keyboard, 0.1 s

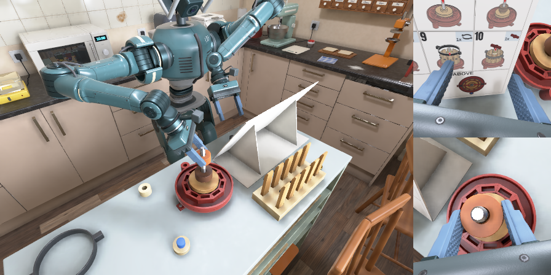R -23 444 467, 55 84 -4, -8 0 -100, 50. L 84 429 668, 29 73 -62, -91 0 -42, 71. Base. Camera 617, -1 63 78, 100 2 0

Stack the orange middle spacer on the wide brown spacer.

R> f13 x10
